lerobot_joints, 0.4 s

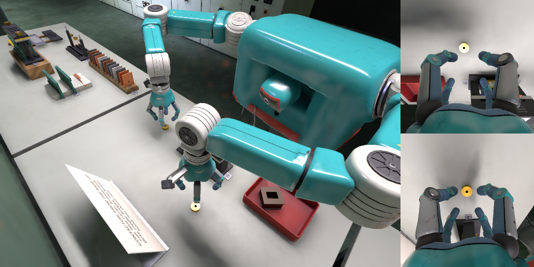R joints 69 71 -70 122 88 -83 -75, 384 -273 57, -1 0 -100, -77 64 1, 49, tips 0 -31 123, 32 0 123, 0 31 123, -32 0 123. L joints 89 29 -75 83 -88 88 34, 480 51 95, 0 0 -100, 80 -60 0, 70, tips 0 36 123, 32 0 123, 0 -48 123, -48 0 123. Torso joints 454. Base. Camera 670 288 588, -45 -55 -70, -79 61 3
{"right_j1.pos": 69.3, "right_j2.pos": 70.5, "right_j3.pos": -69.9, "right_j4.pos": 121.7, "right_j5.pos": 87.8, "right_j6.pos": -83.3, "right_j7.pos": -74.8, "right_grip.pos": 39, "right_thumb_x.pos": 0.0, "right_thumb_y.pos": -31.2, "right_thumb_z.pos": 122.8, "right_index_x.pos": 31.7, "right_index_y.pos": 0.0, "right_index_z.pos": 122.9, "right_middle_x.pos": 0.0, "right_middle_y.pos": 31.1, "right_middle_z.pos": 122.7, "right_ring_x.pos": -31.6, "right_ring_y.pos": 0.0, "right_ring_z.pos": 122.7, "left_j1.pos": 89.2, "left_j2.pos": 29.4, "left_j3.pos": -75.0, "left_j4.pos": 82.7, "left_j5.pos": -88.1, "left_j6.pos": 88.1, "left_j7.pos": 33.9, "left_grip.pos": 55, "left_thumb_x.pos": 0.0, "left_thumb_y.pos": 35.6, "left_thumb_z.pos": 122.9, "left_index_x.pos": 31.8, "left_index_y.pos": 0.0, "left_index_z.pos": 122.7, "left_middle_x.pos": 0.0, "left_middle_y.pos": -47.8, "left_middle_z.pos": 123.3, "left_ring_x.pos": -47.7, "left_ring_y.pos": 0.0, "left_ring_z.pos": 123.2, "t1.pos": 454.4, "forward.pos": 0.0, "left.pos": 0.0, "turn_left.pos": 0.0}

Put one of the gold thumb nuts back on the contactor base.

{"right_j1.pos": 69.3, "right_j2.pos": 70.5, "right_j3.pos": -69.9, "right_j4.pos": 121.7, "right_j5.pos": 87.8, "right_j6.pos": -83.3, "right_j7.pos": -74.8, "right_grip.pos": 39, "right_thumb_x.pos": 0.0, "right_thumb_y.pos": -31.5, "right_thumb_z.pos": 122.9, "right_index_x.pos": 31.8, "right_index_y.pos": 0.0, "right_index_z.pos": 122.9, "right_middle_x.pos": 0.0, "right_middle_y.pos": 31.5, "right_middle_z.pos": 122.8, "right_ring_x.pos": -31.2, "right_ring_y.pos": 0.0, "right_ring_z.pos": 122.9, "left_j1.pos": 85.6, "left_j2.pos": 28.8, "left_j3.pos": -77.3, "left_j4.pos": 81.0, "left_j5.pos": -91.2, "left_j6.pos": 84.6, "left_j7.pos": 31.9, "left_grip.pos": 42, "left_thumb_x.pos": 0.0, "left_thumb_y.pos": 31.4, "left_thumb_z.pos": 123.1, "left_index_x.pos": 32.0, "left_index_y.pos": 0.0, "left_index_z.pos": 123.3, "left_middle_x.pos": 0.0, "left_middle_y.pos": -33.6, "left_middle_z.pos": 123.4, "left_ring_x.pos": -33.1, "left_ring_y.pos": 0.0, "left_ring_z.pos": 123.3, "t1.pos": 454.4, "forward.pos": 0.0, "left.pos": 0.0, "turn_left.pos": 0.0}
